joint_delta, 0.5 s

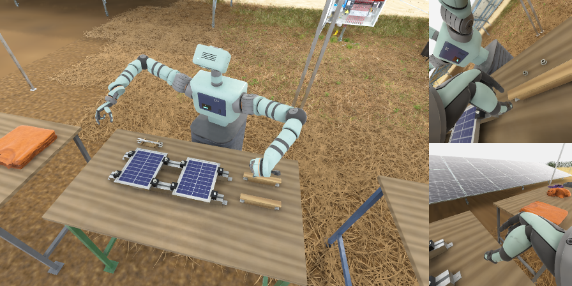R joints 120 118 -119 111 -112 31 -100, 517 -471 191, 49 50 -71, 71 -70 -1, 35, tips 13 7 105, 13 71 105, 5 36 62. L joints 113 88 -118 91 -78 118 7, 397 385 117, -4 -3 -100, 82 57 -5, 15, tips 12 -20 104, 13 -58 105, 5 -37 62. Torso joints 207. Base. Camera 1089 499 966, -65 -31 -70, -46 89 3

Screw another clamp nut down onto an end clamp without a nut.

R500498499498500499501501i500500500m500500500 L461608515462581431656501t500500500i500500500m501500500
